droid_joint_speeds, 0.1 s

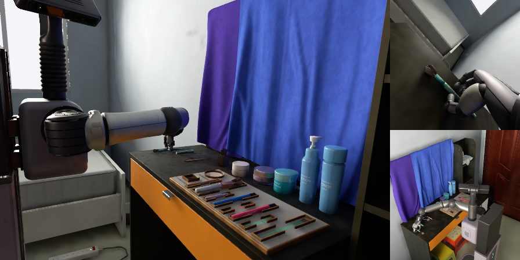R joints 94 -2 83 58 -64 -53 -33, 514 216 748, 0 0 -100, 7 100 0, 8, tips 15 25 90, 15 55 91, 5 37 62, -8 34 55. Torso joints 557. Base. Camera 6 -849 1061, 51 84 -18, 86 -51 3

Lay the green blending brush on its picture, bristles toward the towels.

[0.00, 0.00, 0.00, 0.00, 0.00, 0.00, 0.00, 0.98, 0.000, 0.000, 0.000, 0.000, 0.000, 0.000, 0.000, 0.000, 0.000, 0.000, 0.000, 0.000, 0.000, 0.000, 0.000, 0.00]
